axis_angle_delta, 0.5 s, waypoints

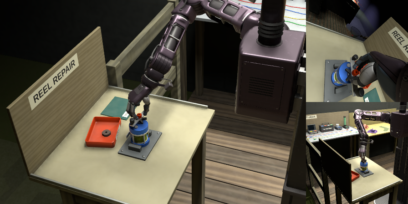R 470 -12 130, -1 -1 -100, 69 73 -2, 22, tips 13 22 104, 20 56 105, 5 57 105, -8 33 53, -18 33 48. Base. Camera -99 1067 1075, 35 -73 -59, -92 -39 -6

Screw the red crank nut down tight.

position: 0.3 0.1 0.2; rotation: 0.06 -0.01 1.00 14.2; gripper: 0.0; thumb: 0.0 0.4 0.0; index: -0.1 -0.9 0.0; middle: 0.0 -0.9 0.0; ring: 0.0 0.0 0.1; little: 0.0 0.0 0.1
base: 0.0 0.0 0.0
